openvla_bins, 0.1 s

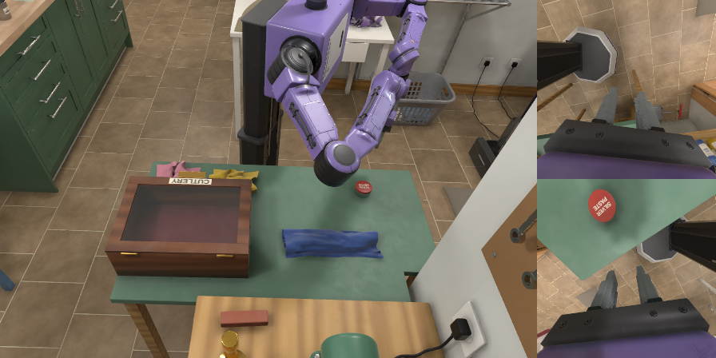R 336 -123 1236, -4 68 73, -91 -32 25, 35. L 426 -252 1358, -3 68 73, 92 31 -25, 33. Base. Camera 931, 4 -68 -73

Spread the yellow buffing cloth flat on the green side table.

128 128 128 128 128 128 95 128 128 128 128 128 128 90 121 128 128
